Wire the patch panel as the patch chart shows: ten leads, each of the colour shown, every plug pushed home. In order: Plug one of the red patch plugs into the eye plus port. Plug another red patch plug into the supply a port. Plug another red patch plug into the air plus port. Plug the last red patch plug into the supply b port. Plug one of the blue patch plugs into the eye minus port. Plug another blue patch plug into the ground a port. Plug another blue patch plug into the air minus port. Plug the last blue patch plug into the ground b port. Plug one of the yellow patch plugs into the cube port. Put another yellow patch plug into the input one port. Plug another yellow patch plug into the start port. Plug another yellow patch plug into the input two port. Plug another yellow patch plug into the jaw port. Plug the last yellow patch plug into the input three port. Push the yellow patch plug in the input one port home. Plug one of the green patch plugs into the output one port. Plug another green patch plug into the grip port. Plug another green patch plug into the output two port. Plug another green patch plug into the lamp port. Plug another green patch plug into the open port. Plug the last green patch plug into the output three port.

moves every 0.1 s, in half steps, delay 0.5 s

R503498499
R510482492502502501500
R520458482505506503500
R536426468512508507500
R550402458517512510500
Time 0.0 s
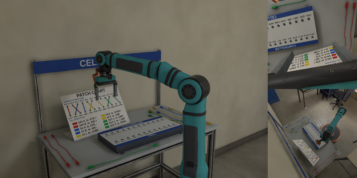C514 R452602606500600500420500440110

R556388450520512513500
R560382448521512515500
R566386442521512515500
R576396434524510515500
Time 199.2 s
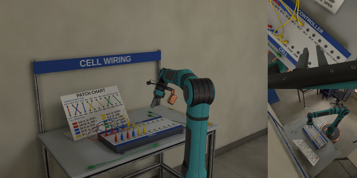C514 R531631656469595502509501600023

R662500541483542455500
R661500540482542456500
R660504537481542458500
R657516535478542459500
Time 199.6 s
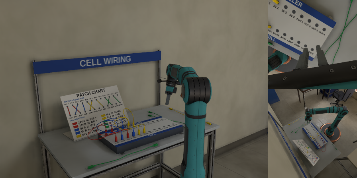C514 R555630663490599501528502596023

R653532533476542462500
R640556532474540465500
R629578527472538469500
R616592525471536471500
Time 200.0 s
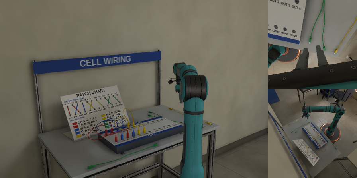C514 R585630671516598489553501585023

R606600523474532474500
R592592519478524479500
R573576515483516485500
R544548508491510492500
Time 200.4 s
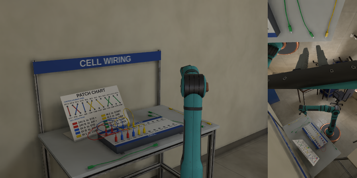C514 R606638676528592472570500572023

R521522504
hold
hold
hold
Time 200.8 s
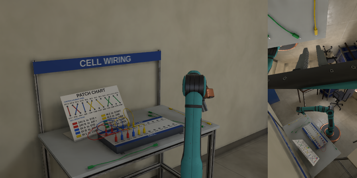C514 R623655681533583455581500559023

R502518497486500492500
R503540495475502483500
R505562491467502477500
R507568488465504476500
R507562485475502483500
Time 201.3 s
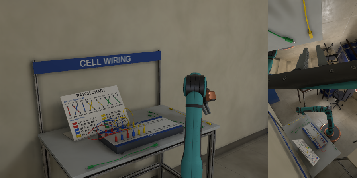C514 R625656681533582453581500558023

R506550487
R504530490
hold
hold
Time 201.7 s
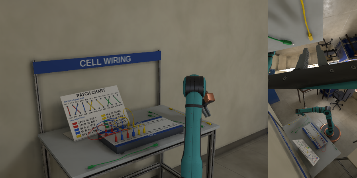C514 R626665680541570441582500557023

hold
hold
R499498497500500500477
hold
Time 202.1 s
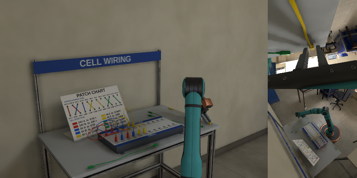C514 R626672679544564437582500557023

hold
hold
hold
hold
R498476499502500501500
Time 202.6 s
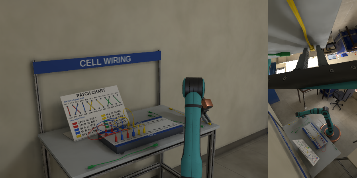C514 R626672679544564437582500557012

R496452500505500503500
R493418500509500505500
R488392500512500507500
R483370501514498511500
R479356504521496515500
R474350505525494520500
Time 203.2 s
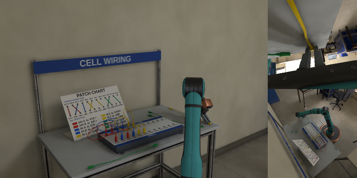C514 R626670679543565437582500557011

R472348507530492521500
R469348509530490523500
R467346508535490524500
R464346509537488527500
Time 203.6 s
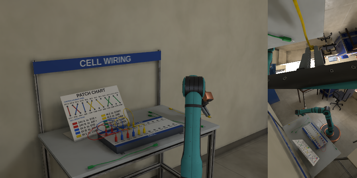C514 R624650680539572443582500557011

R464346509540486527500
R461346509539486529500
R460346508542486528500
R458346507542484528500
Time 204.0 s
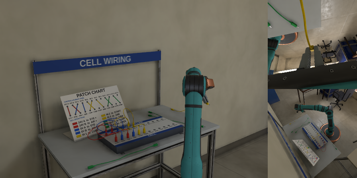C514 R619625682531586459579501562011

R452348506542482528500
R438352502542480528500
R421360498539480529500
R396382490533478527500
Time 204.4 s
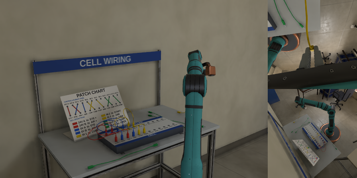C514 R612599684519596482574499568011

R372410482524474529500
R351440474517472529500
R341460468512472531500
R339476464507472528500
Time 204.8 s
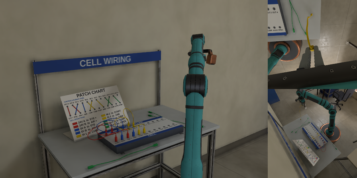C514 R603574685503600506566493574011

R343486462503474525500
R361492462501478522500
R387496466499482516500
R429498475
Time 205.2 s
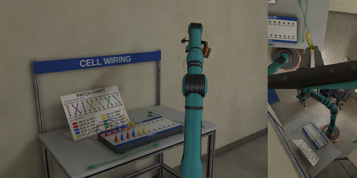C514 R583563682488598516557493582011

hold
hold
R498500496499500502500
hold
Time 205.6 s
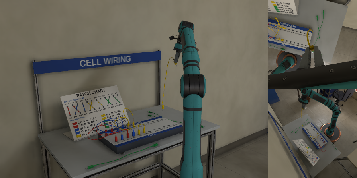C514 R556560675472595516544499590011

hold
hold
hold
hold
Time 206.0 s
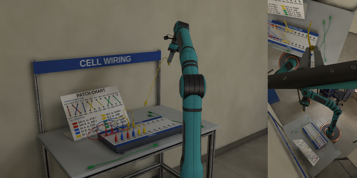C514 R552560674470594514542500591011

hold
hold
hold
hold
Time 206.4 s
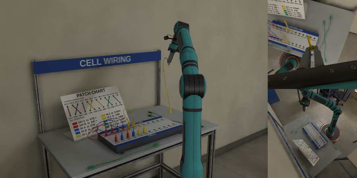C514 R552560674469594514542500591011

hold
hold
hold
hold
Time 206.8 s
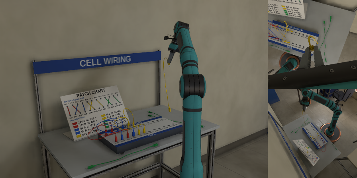C514 R552560674469594514542500591011

hold
hold
hold
hold
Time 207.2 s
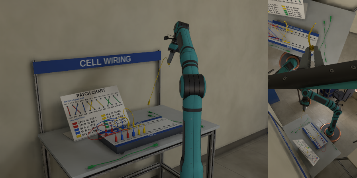C514 R552560674469594514542500591011

hold
R496526491502498501500
R491560485501496503500
R482596472501492503500
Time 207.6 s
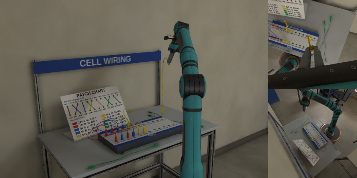C514 R552560674469594514542500591011

R473614460502492504500
R462622444503490507500
R453618431504492509500
R448616424506492513500
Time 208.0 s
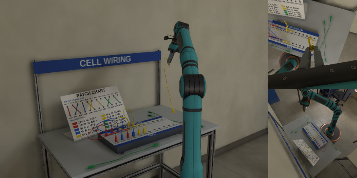C514 R552563674469594514542500591011

R445614422508494514500
R445614422508494517500
R444614423507496519500
R446614424507498519500
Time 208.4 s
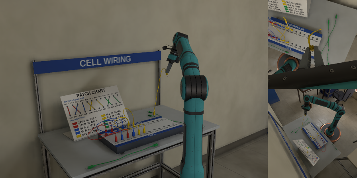C514 R546584666464592513537501593011

R446614424507500519500
R448614424507502519500
R453616424506504518500
R467620428505508515500
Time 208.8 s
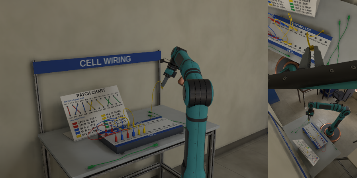C514 R536604653455588516533500594011

R480622434504510512500
R495616447504510509500
R501604463503510507500
R504584479501510503500
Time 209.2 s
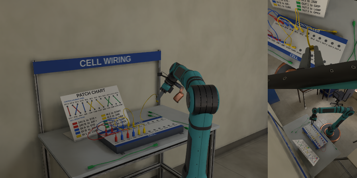C514 R527624641445581520534500594011

R505562489502508501500
R504536493
hold
R502504497
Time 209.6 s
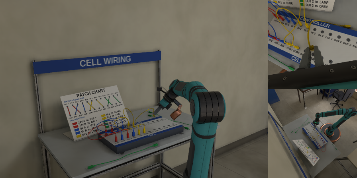C514 R525642632442577524538500592011

hold
hold
hold
R503506499
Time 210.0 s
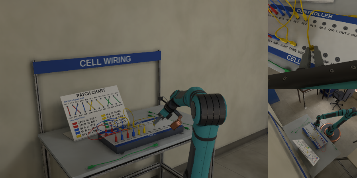C514 R525653630442577527542500591011

R503514499
R502518501
R500516500
R501514498
R501512498
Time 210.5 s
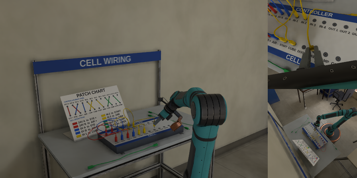C514 R525653630442577527542500591011

R501510498
R501506498
hold
hold
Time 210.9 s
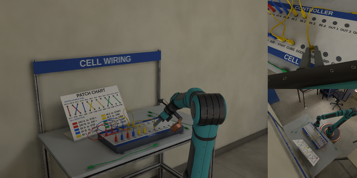C514 R525656630442577527542500591011

hold
R501506498
R501512498
R501516498
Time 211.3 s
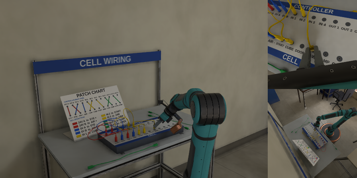C514 R525657630442577527542500591011

R501518498498500499500
R501516498
hold
hold
R501502498
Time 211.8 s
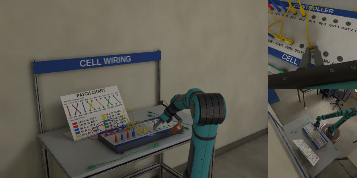C514 R526658630441576528542499591011

R501496498
R501494498
hold
hold
R501496498500500500514
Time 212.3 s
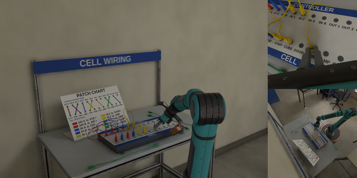C514 R526659630441576528542500591011

R501498498500500500512
hold
hold
hold
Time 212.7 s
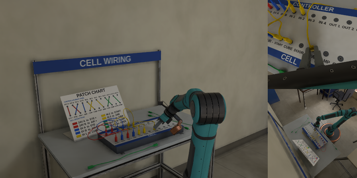C514 R525659630442577527542500591011

hold
hold
hold
R511478493
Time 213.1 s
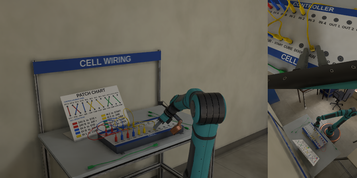C514 R525659630442577527542500591023

R521458489500498500500
R529436487497488493500
R528430489494476482500
R521438496492460471500
R514452504493450463500
R510466511494442456500
R508474517496440453500
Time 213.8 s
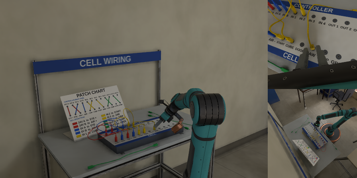C514 R528654629442578526541500591023

R506480520502438452500
R507484523504440451500
R505488526508440453500
R506490529512442453500
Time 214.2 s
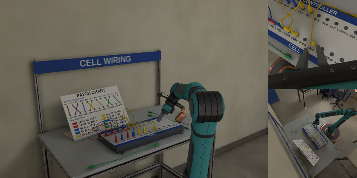C514 R531645630457590507511498599023

R503490533517442454500
R504488535520442456500
R502488539524442456500
R501488540528442458500
